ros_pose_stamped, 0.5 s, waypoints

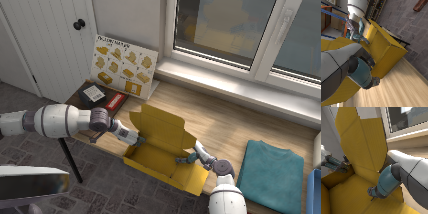R 758 -142 803, -21 79 -58, 87 42 26, 50, tips 22 22 153, 30 93 155, 6 92 155. L 716 84 826, 53 1 -85, 2 100 2, 30, tips 21 -33 153, 29 -83 155, 6 -83 154. Base. Camera 101 -323 1895, 61 27 -75, 43 -90 3
right_pose: {position: {x: 0.7581, y: -0.1417, z: 0.8032}, orientation: {x: -0.419, y: -0.783, z: -0.336, w: 0.314}}
right_gripper: {position: 0.0502}
right_thumb: {thumb_x: 0.0218, thumb_y: 0.0223, thumb_z: 0.1529}
right_index: {index_x: 0.0298, index_y: 0.0934, index_z: 0.1545}
right_middle: {middle_x: 0.0056, middle_y: 0.0924, middle_z: 0.1546}
left_pose: {position: {x: 0.7163, y: 0.0840, z: 0.8261}, orientation: {x: 0.012, y: 0.961, z: 0.007, w: 0.278}}
left_gripper: {position: 0.0298}
left_thumb: {thumb_x: 0.0213, thumb_y: -0.0329, thumb_z: 0.1529}
left_index: {index_x: 0.0294, index_y: -0.0829, index_z: 0.1547}
left_middle: {middle_x: 0.0057, middle_y: -0.0832, middle_z: 0.1544}
base: {forward: 0.0000, left: 0.0000, turn_left: 0.000}

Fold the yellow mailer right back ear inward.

right_pose: {position: {x: 0.7563, y: -0.1907, z: 0.8034}, orientation: {x: -0.587, y: -0.698, z: -0.292, w: 0.288}}
right_gripper: {position: 0.0545}
right_thumb: {thumb_x: 0.0214, thumb_y: 0.0212, thumb_z: 0.1541}
right_index: {index_x: 0.0298, index_y: 0.0954, index_z: 0.1545}
right_middle: {middle_x: 0.0066, middle_y: 0.0948, middle_z: 0.1547}
left_pose: {position: {x: 0.6931, y: 0.0257, z: 0.8699}, orientation: {x: 0.013, y: 0.993, z: -0.004, w: 0.119}}
left_gripper: {position: 0.0386}
left_thumb: {thumb_x: 0.0212, thumb_y: -0.0295, thumb_z: 0.1529}
left_index: {index_x: 0.0297, index_y: -0.0884, index_z: 0.1547}
left_middle: {middle_x: 0.0057, middle_y: -0.0873, middle_z: 0.1544}
base: {forward: 0.0000, left: 0.0001, turn_left: 0.000}
